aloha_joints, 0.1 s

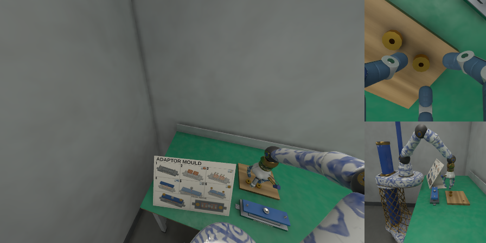R joints 33 44 40 107 -40 44 -77, 509 -19 94, -1 0 -100, -28 96 0, 46, tips 0 -31 146, 27 16 146, -26 16 146. Torso joints 577. Base. Camera 15 192 812, 68 37 -63, 48 -88 0
[0.576, 0.772, 0.701, 1.868, -0.699, 0.775, -1.345, 0.32, 0.000, -0.031, 0.146, 0.027, 0.016, 0.146, -0.026, 0.016, 0.146, 0.577, 0.000, 0.000, 0.000]

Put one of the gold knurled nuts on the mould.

[0.557, 0.858, 0.724, 1.804, -0.776, 0.789, -1.538, 0.32, 0.000, -0.031, 0.146, 0.027, 0.016, 0.146, -0.027, 0.016, 0.146, 0.577, 0.000, 0.000, 0.000]
